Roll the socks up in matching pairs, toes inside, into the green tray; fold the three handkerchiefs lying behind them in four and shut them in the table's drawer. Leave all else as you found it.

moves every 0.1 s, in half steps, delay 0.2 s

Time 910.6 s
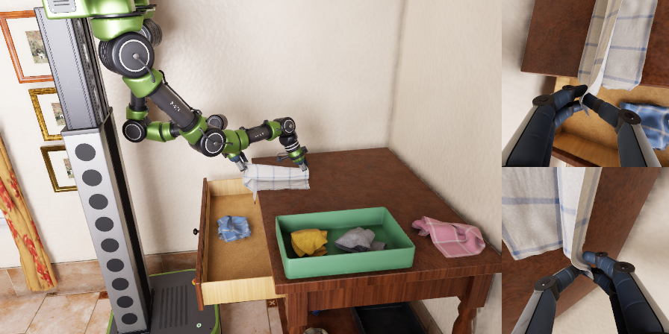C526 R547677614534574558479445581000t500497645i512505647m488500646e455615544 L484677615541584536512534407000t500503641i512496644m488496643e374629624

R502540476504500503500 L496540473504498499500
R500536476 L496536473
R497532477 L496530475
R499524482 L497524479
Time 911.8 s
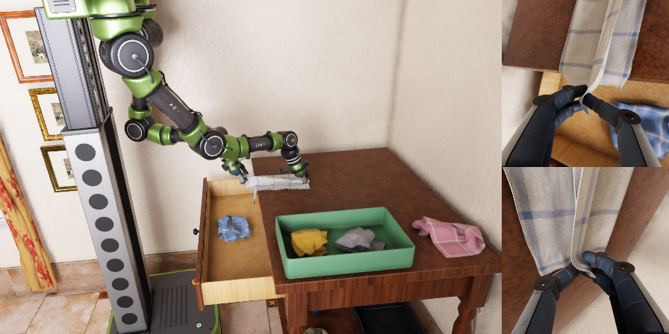C526 R546688607532573560480443580000t500496645i512504647m488499646e455616541 L483688608541583539514537408000t500503641i512496644m488496643e376630627

R500488500 L498490500498500502500
R500476500498500498500 L498478500496502501500
R500462498 L498464500494502501500
R500452498497500495500 L498452498492504501500
R499440496495502495500 L498442498490504501500
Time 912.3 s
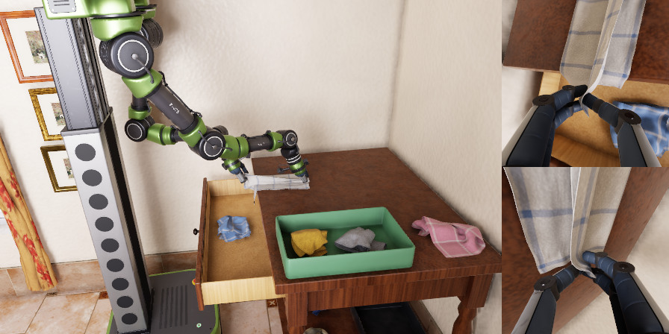C526 R546687607532573560480443580000t500496645i512504647m488499646e455616541 L484686608540583538513536408000t500503641i512496644m488496643e376630626

R499432496493502493500 L499432496490506501500
R499424494493504493500 L499426496488506500500
R499422492493504493500 L501422494488506500500
R499420490493502493500 L501422492486506502500
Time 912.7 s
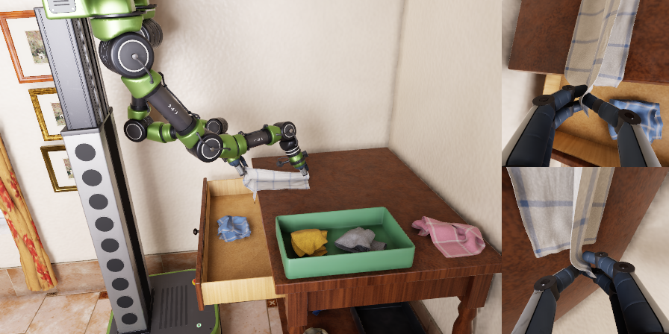C526 R546678607534574558479446582000t500496645i512504647m488499646e453618540 L484678608541585533511531406000t500503641i512496644m488496643e375629626

R498420488493502493500 L499422490486506502500
R498422488495502493500 L500422488486508500500
R498422486495502495500 L500422486488506500500
R501422482497502495500 L501424482488506500500
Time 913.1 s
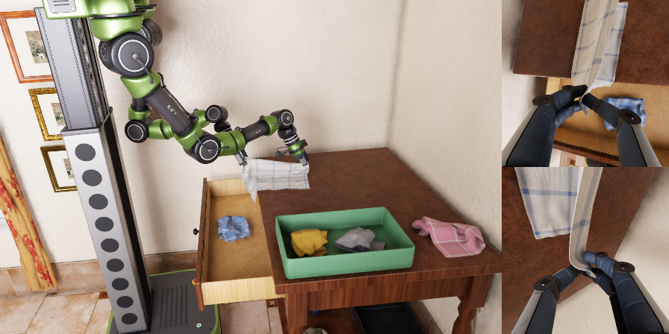C526 R546666605538575554479450584000t500496645i512504647m488499646e451619539 L484666606541588525508524403000t500503641i512496644m488496643e376630624

R501422478497502495500 L500424476488506500500m500516492
R502422474497502493500 L500424472488506500500
R500424470497502493500 L500424470488506500500
R501424466497502493500 L501424466488506500500
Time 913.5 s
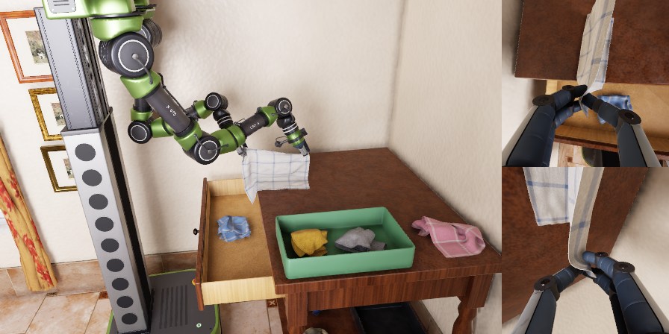C526 R546654602540575552479452585000t500496645i512504647m488499646e451619539 L485654603542589517504517402000t500503641i512496644m488496643e379630623

R501426464497502495500 L501426464488506500500
R504428462497502495500 L502428462486506500500
R504428460497502495500 L504430460486506500500
R506430458497502493500 L504432460488506502500
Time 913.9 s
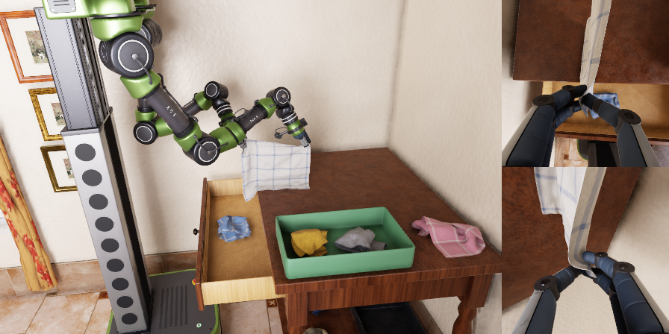C526 R547643597543575551478454586000t500496645i512504647m488499646e451620538 L485643598542590510501510401000t500503641i512496644m488496643e385631622

R508432459 L506434458488506502500
R512436457499500494500 L510438459490506501500
R516438458499500494500 L514440458490506501500
R520446461 L518448458492504499500
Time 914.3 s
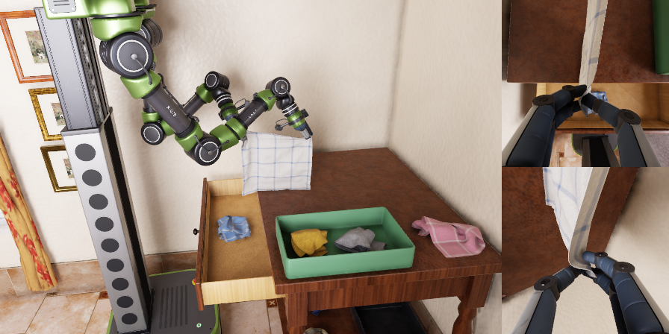C526 R547633591545575549478456587000t500496645i512504647m488499646e452619537 L486633592542591502498503400000t500502641i512496644m488496643e393632621

R521452465499500496500 L518454462492504501500
R519462468499500496500 L517464468
R516470476 L512470473494502499500
R511480483 L507480483496502499500
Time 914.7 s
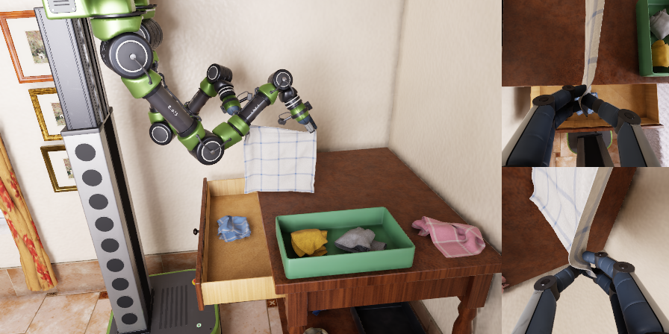C526 R551625585546574549477457587000t500496645i512504647m488500646e454618536 L489625586542591497496499400000t500502641i512496644m488496643e402632619

R505488493
R502498502 L500498502500500500500
R500506512 L498508512502500500500
R501514522 L499516520504498499500
